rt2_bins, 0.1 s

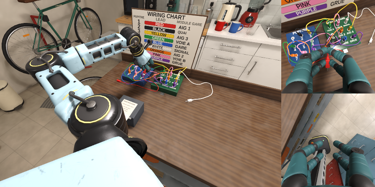R 396 -285 195, 0 0 -100, -23 -97 0, 25, tips 19 -20 131, 19 20 131, -19 20 131, -19 -20 131. L 363 616 155, 48 20 -85, 36 -93 -2, 0, tips 19 2 130, 19 -8 131, -19 -12 131, -19 9 130. Base. Head 66 44. Camera 84 76 534, 29 66 -69, 92 -40 0

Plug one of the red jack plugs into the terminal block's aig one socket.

0 128 128 128 128 128 128 199 128 128 128 128 128 128 128 128 128 128 128 128 144 135 129 135 117 146 255 128 133 131 128 120 133 128 121 133 128 135 133 128 128 128 128 128
